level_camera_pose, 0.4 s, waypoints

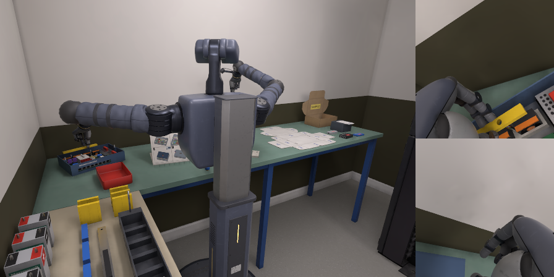R 176 215 1697, 3 100 7, -9 -7 99, 12, tips 15 28 124, 15 66 125, 6 44 74, -10 40 66, -22 39 59. L -681 456 1274, 0 100 4, 76 2 -65, 9, tips 16 -33 125, 23 -57 126, 7 -57 125, -10 -43 56, -22 -41 51. Base. Camera 547, 0 31 95, 100 -1 0
R544554674503600507491493599012t500500500i500500500m500500500r500500500l500500500 L330614569500600504576502435009t500500500i500500500m500500500r500500500l500500500 B500500500

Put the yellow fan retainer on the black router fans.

L329617569501600504575502434000t502484495i498510497m499507497
